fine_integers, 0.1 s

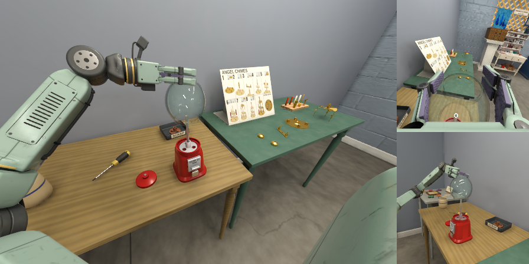R 638 -267 432, -8 -98 -18, -99 6 15, 81. Base. Camera 230 -49 519, 70 -46 -55, -55 -83 0
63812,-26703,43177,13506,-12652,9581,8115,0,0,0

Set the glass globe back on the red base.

63841,-26721,38659,13515,-12669,9555,6949,2,1,1
